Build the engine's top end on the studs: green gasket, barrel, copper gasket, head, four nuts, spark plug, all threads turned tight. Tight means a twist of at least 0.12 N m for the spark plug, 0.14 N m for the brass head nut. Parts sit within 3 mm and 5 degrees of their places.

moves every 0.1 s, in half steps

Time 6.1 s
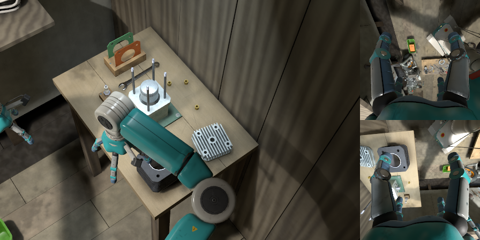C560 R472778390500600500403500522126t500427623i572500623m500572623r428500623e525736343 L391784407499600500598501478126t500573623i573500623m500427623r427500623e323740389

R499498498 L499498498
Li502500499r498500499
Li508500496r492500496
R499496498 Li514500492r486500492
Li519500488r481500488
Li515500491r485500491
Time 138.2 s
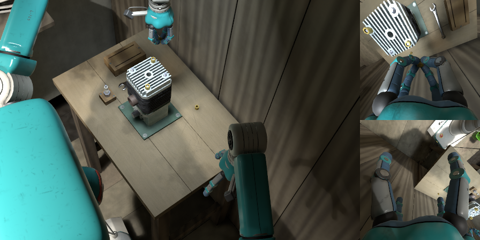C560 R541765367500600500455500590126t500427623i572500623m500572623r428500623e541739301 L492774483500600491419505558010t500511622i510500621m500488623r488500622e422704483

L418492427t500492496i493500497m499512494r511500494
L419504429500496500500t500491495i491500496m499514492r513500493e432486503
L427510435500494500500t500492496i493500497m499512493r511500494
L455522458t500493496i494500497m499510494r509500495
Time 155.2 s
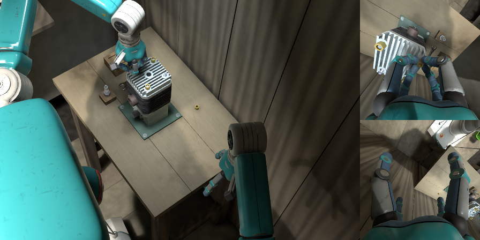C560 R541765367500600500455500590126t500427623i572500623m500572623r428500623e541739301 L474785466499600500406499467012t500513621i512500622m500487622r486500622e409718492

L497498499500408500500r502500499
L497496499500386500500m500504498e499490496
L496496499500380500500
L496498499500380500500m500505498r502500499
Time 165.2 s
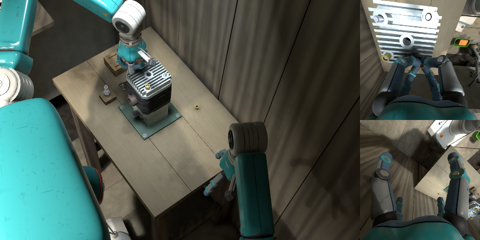C560 R542765367500600500455500590126t500427623i572500623m500572623r428500623e541739301 L475786467500600500489500401006t500511620i507500619m500492620r487500622e409716491

L489494493498558501500t499478483i472498475m498534465r538498463
L490494495499560503500t499478483i472498475m498534464r539498463e498498501
L490494495501560502500t499478483i472498475m498534464r538498463e497494499
L488494495500558500500t499478483i472498475m498534464r538498463
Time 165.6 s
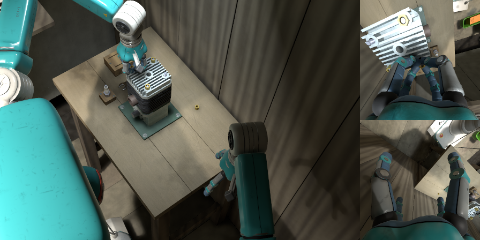C560 R542765367500600500455500590126t500427623i572500623m500572623r428500623e541739301 L475786466500600500449500414006t500511620i506500619m500492620r487500622e409716492

L489494497500558500500t499478484i472498476m498534464r538498464
L489494497500558500500t499478483i472498475m498534464r538498463
L489494497501558502500t499478484i472498476m498535464r538498463
L489494499499558503500t499478484i473498475m498535463r538498463
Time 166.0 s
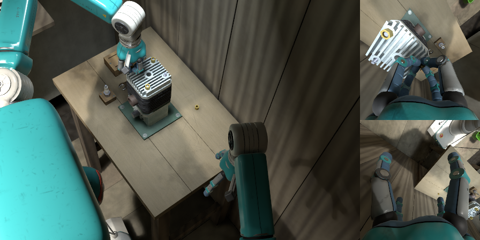C560 R541765367500600500455500590126t500427623i572500623m500572623r428500623e541739301 L475786466500600500418500443006t500511620i507500619m500492620r487500622e409718492

L489494499499558503500t499478484i473498476m497535463r538498463
L490494501500558500500t499478484i473498476m497535463r538498464
L492494501500558500500t499479484i473498476m497535463r538498463e496496499
L492494501500558500500t499479484i473498476m497535463r538498463
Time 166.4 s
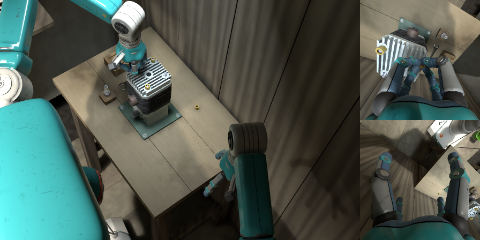C560 R541765367500600500455500590126t500427623i572500623m500572623r428500623e541739301 L475786466500600500402500482006t500511620i506500619m500492620r487500622e409718492

L492494501501558502500t499479484i473498476m497535462r538498463
L492494502501556502500t499479485i473498477m497535463r538498464
L494494502500538500500t499479485i473498477m497535463r538498464
Lt499479484i473498477m497535462r538498463
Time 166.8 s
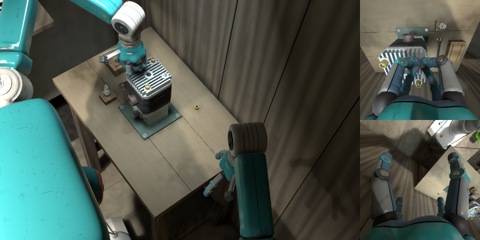C560 R541765367500600500455500590126t500427623i572500623m500572623r428500623e541739301 L475786465500600500402500518006t500511620i506500619m500492620r487500622e409719493

Lt499479485i473497477m497535462r538498464
Lt499479485i474497477m497535462r538498464
Lt499483488i478498482m498531471r533498472
L494492502t500493496i491499494m498514491r515499492
Lt500501500i501500500m500499500r500500501
L494492502t500502500i502500500m500498500r499500500
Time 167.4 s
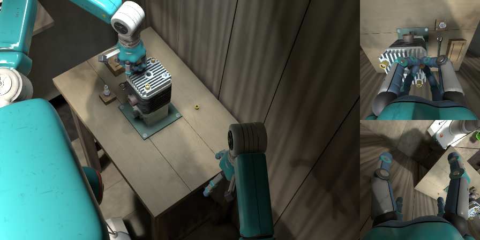C560 R541765367500600500455500590126t500427623i572500623m500572623r428500623e541739301 L474786465500600500402500519008t500512621i508500620m500491621r486500623e408719493

L496492501500496500500
L496492501500462500500r500500499
L498494501501422502500
L498496501501402502500t500499500m500503498e503488495
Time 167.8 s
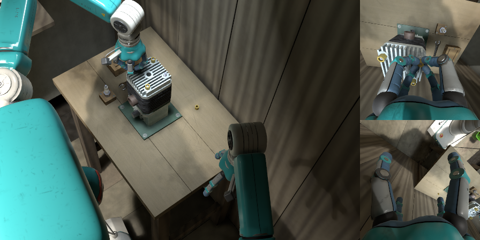C560 R541765367500600500455500590126t500427623i572500623m500572623r428500623e541739301 L474785466499600500400499491013t500513620i510500620m500487622r485500622e408719493

L498498501498398501500t500498500i498500499m500504498
L496498499498396501500m500505498
L496498499501396502500t500499500m500505498
L496498499501398502500i497500499m500506498e501490496
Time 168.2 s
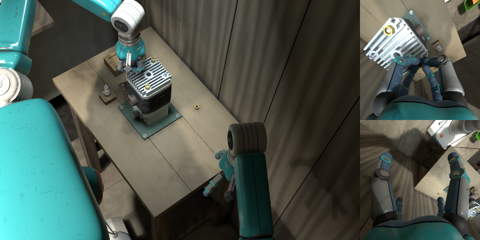C560 R541765367500600500455500590126t500427623i572500623m500572623r428500623e541739301 L474785466499600499435499424011t500512620i510500620m500487622r485500622e408717492

L496498499500398500500t500502503i505500503m500499501r501500501
L496498499500396500500t500501503i506500503m500498501r503500501
L496500499498402501500t500499502m500497501
L497498499498436501500t500501500i500500501m500502499r502500499
